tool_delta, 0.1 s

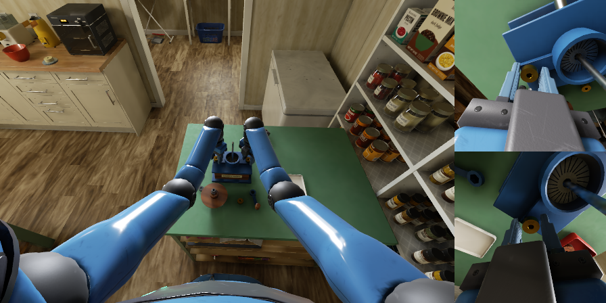R 103 752 538, 0 100 1, -71 0 70, 35. L -53 755 544, 0 100 0, 83 0 -56, 35. Base. Camera 864, 0 79 61, 100 0 0

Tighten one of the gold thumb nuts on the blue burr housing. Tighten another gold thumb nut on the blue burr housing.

R500500501501500444481 L499500499500500444481
